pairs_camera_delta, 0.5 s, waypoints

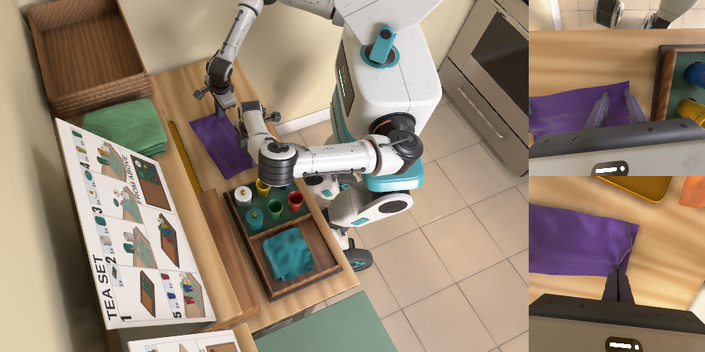R -160 -225 1506, -10 38 92, -52 -81 27, 2. L -47 -58 1429, -3 48 87, 52 75 -40, 37. Base. Camera 1230, 3 -49 -87

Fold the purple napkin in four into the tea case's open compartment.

R: position x=+1 y=+7 z=+4 rotation rx=+0.5 ry=-0.2 rz=+0.4 grip=-2 | L: position x=+1 y=+2 z=+1 rotation rx=-0.7 ry=+0.3 rz=+0.3 grip=+1 | base forward=+0 left=+0 turn_left=+0.0
